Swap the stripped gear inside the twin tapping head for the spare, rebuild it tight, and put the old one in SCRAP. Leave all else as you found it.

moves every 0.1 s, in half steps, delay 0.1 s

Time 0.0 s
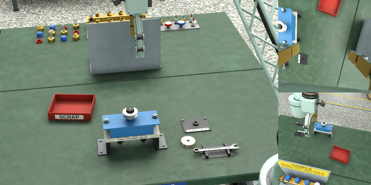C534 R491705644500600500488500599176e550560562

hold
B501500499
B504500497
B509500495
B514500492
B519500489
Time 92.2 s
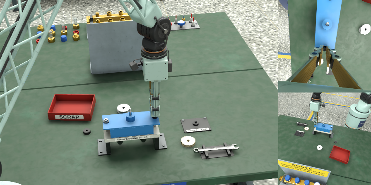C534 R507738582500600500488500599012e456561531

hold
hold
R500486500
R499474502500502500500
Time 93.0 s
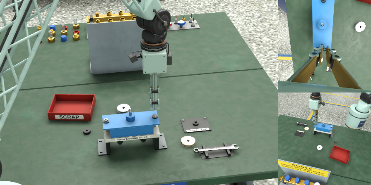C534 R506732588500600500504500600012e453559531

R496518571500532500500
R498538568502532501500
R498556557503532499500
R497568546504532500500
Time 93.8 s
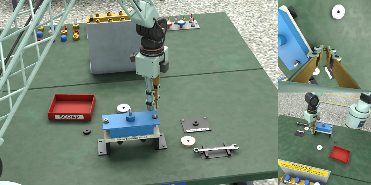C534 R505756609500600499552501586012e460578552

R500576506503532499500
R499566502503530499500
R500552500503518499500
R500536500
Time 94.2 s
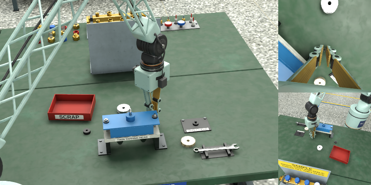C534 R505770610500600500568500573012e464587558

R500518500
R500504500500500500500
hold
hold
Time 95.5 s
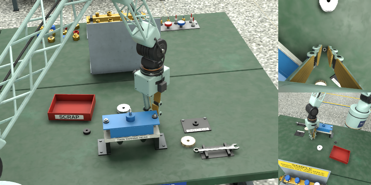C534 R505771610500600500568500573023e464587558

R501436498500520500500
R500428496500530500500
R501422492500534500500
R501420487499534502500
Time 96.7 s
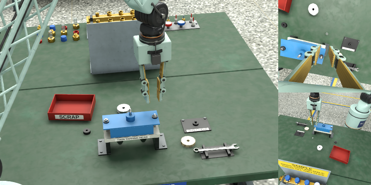C534 R506730591501600502599499515034e451558530

R503526452497532501500
R502542473496524500500
R501554487496512500500
R501546498
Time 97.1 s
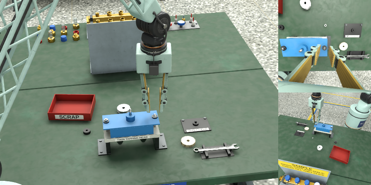C534 R507736582500600501600500495034e456560530

R500522500
hold
hold
hold
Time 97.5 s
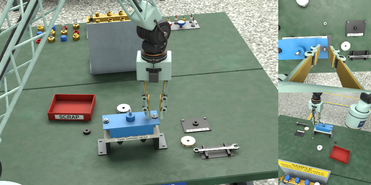C534 R507741582500600500600500495034e457562532

R500500500500500500466
hold
hold
hold
hold
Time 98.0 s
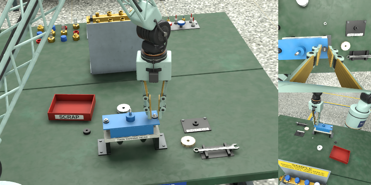C534 R507741582500600500600500495021e457562532

hold
hold
hold
R500494500
R500484500
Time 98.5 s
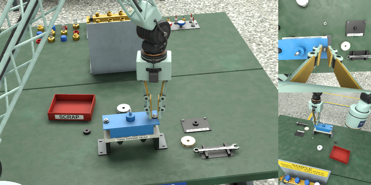C534 R507741582500600500600500495020e457562532

R500474500
R500468500
R503474508500506500500
R509486523500520500500
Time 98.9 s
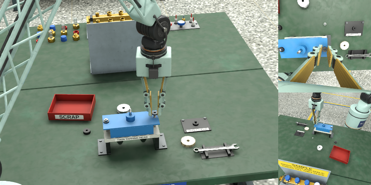C534 R507735582501600500600499494020e454559529

R517500539499530502500
R524508554499532502500
R528518562500532500500
R529528565501532498500
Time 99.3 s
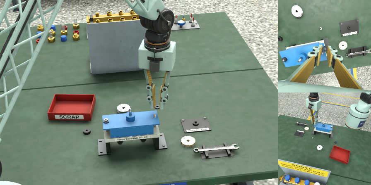C534 R511735592499600499596501473020e457565536

R530540563503532497500
R526550555503532497500
R523560547503532497500
R517566539503532497500
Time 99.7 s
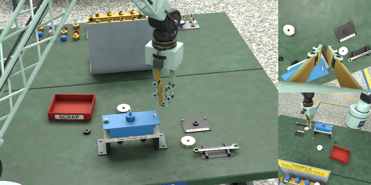C534 R517744604499600498586500450020e464576547

R512572530505532498500
R509574521503532497500
R508574514503532497500
R503570508503532497500
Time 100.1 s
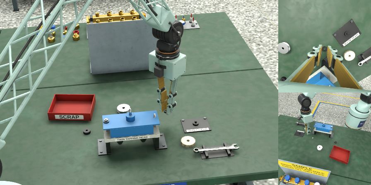C534 R520760611499600498571499430020e469588555

R502558501503526497500
R500544500
R501526498
R500510500500500500500
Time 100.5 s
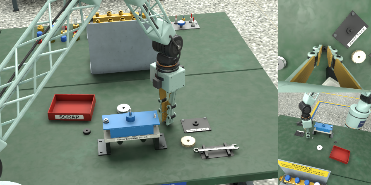C534 R520772611500600500560500420020e472594558

hold
hold
R501502498500500500514
hold
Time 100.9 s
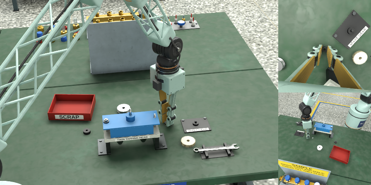C534 R520772611500600500560500420020e472594558

hold
hold
hold
hold
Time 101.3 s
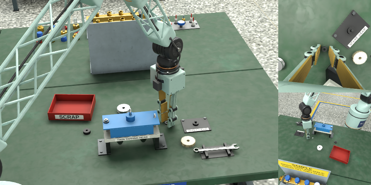C534 R520772611500600500560500420034e472594558

R497494501
R497478501
R498452499500506500489
R495426496500518500500
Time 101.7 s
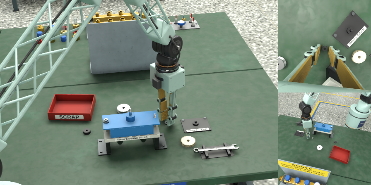C534 R520767611500600500559500419034e470590556

R486410491500526500500
R475406486499528502500
R463408479499528502500
R453416471497528501500
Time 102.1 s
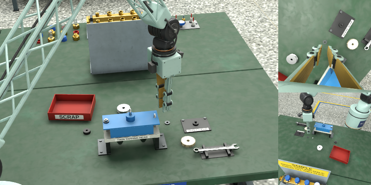C534 R515747608501600501541500409023e461575547

R441422465497528501500
R431434461497526501500
R425444456499526504500
R421454455499528504500
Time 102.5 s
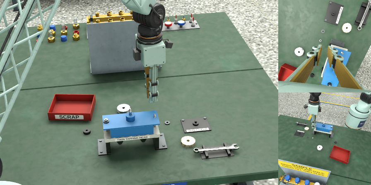C534 R500732600502600501521501402023e448560537

R418464452497528503500
R413472452497528503500
R412480449497528503500
R409488446496528505500
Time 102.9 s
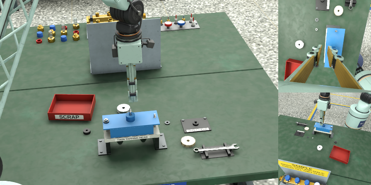C534 R482725589502600501499501400023e436550528

R410502449498528506500
R416514451499528504500
R430522458497526503500
R454528474496526505500
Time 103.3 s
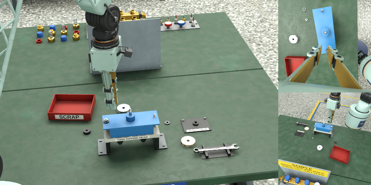C534 R464727578502600501478501402023e427544523

R479526488498522506500
R493514495
hold
hold
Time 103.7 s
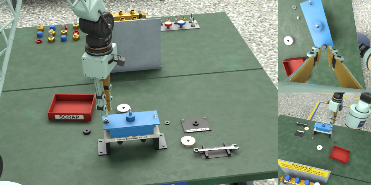C534 R461731577500600500469500405023e428545525

hold
hold
R500514500500510500500
R500530500500518500500
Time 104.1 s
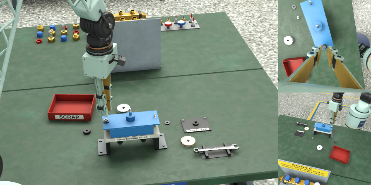C534 R461732577500600500466500406023e428546526

R500544500500512500500
R500544500500504500500
R500528500
hold
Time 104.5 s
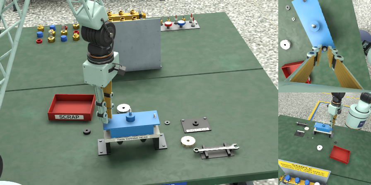C534 R462740577499600499461499408023e432550532

hold
hold
R499500502500500500477
R500500500
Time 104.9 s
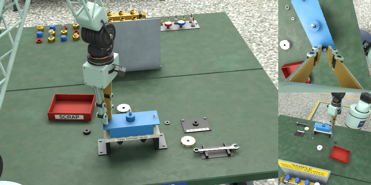C534 R461740577500600500461500408023e432550532

hold
hold
hold
hold
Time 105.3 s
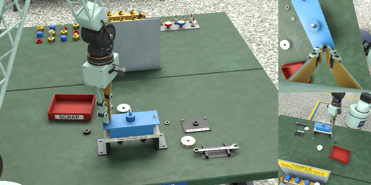C534 R461740577500600500461500408012e432550532

R500500500500494500500
R500500500500466500500
R500500500500436500500
R500500500500422500500
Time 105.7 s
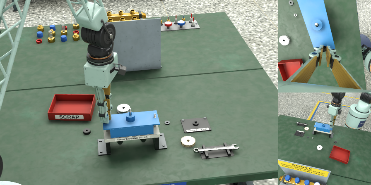C534 R461740577500600500485500401012e432550532

R500500500500422500500
R502500501500422500500
R502500501501420498500
R502500501501420498500
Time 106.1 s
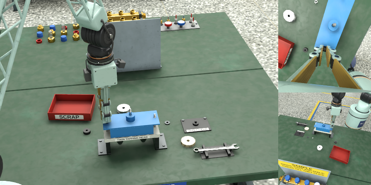C534 R461740577500600500544500410012e432550532

R500500500500422500500
R502500501500422500500
R502500501500420500500
R502500501500422500500
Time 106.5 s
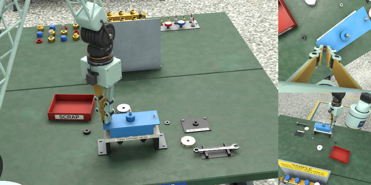C534 R461740577500600500587500452012e432550532

R499500502500422500500
R499500502501420498500
R499500502500420500500
R499500502500420500500
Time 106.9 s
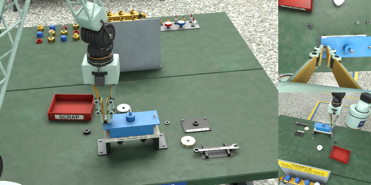C534 R462740577500600500599500510012e432550532

R499500502500422500500
R499500502500422500500
R499500502500422500500
R499500502500420500500
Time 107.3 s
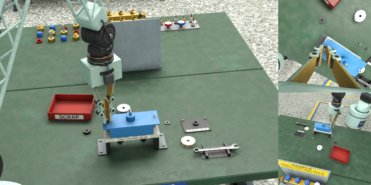C534 R462740577500600500576500565012e432550532

R499500502502420501500
R499500502502422501500
R499500502500422500500
R499500502501420498500
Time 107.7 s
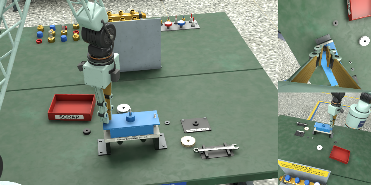C534 R462740577500600500526500597012e432550532

R499500502500420500500
R500500500502422501500
R500500500500434500500
R500500500500452500500
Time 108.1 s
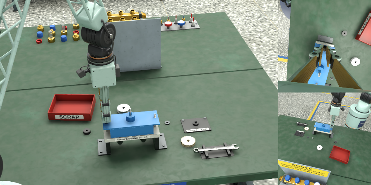C534 R462740577500600500469500595012e432550532

R498500499500474500500
R498500499500490500500
hold
hold
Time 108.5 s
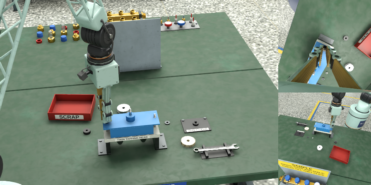C534 R462740577500600500457500590012e432550532

R500500500500500500511
hold
hold
hold
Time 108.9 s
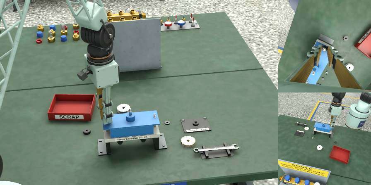C534 R462740577500600500457500590023e432550532

R500500500500512500500
R500500500500542500500
R500500500500568500500
R500500500500580500500
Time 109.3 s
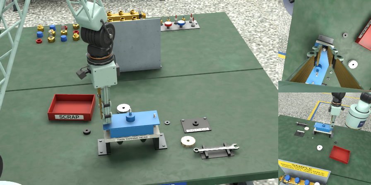C534 R462740577500600500485500599023e432550532

R500500500500582500500
R500500500500580500500
R500500500500580500500
R500500500500580500500
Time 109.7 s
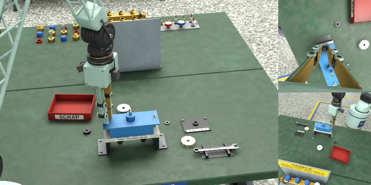C534 R462740577500600500545500589023e432550532

R500500500500582500500
R500500500500582500500
R500500500500580500500
R500500500500580500500
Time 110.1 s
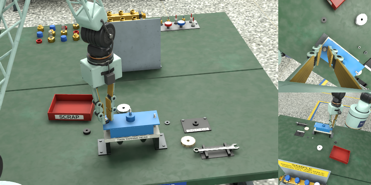C534 R462740577500600500589500546023e432550532

R500500500500580500500
R500500500500580500500
R500500500500580500500
R500500500500580500500
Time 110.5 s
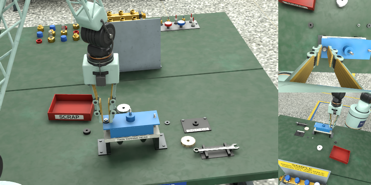C534 R462740577500600500599500487023e432550532

R500500500500580500500
R500500500500580500500
R500500500500580500500
R500500500500580500500
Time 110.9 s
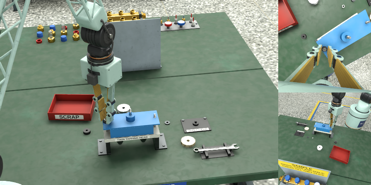C534 R462740577500600500573500432023e432550532

R500500500500580500500
R500500500500582500500
R500500500500582500500
R500500500500580500500
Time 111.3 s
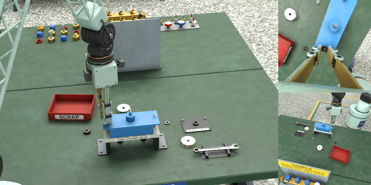C534 R462740577500600500520500402023e432550532

R500502500500580500500
R500502500500580500500
R499500502500580500500
R500498500500580500500
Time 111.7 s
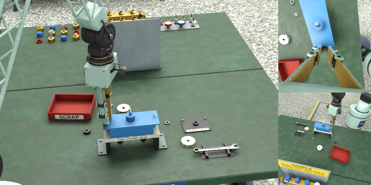C534 R462740577500600500460500408023e432550532

R500500500500580500500
R500500500500580500500
R500500500500582500500
R500500500500580500500
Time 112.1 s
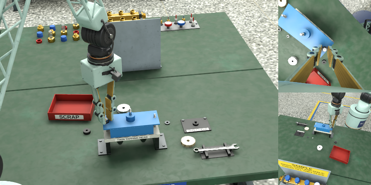C534 R462740577500600500414500449023e432550532

R500500500500580500500
R500500500500574500500
R500500500500558500500
R500500500500538500500
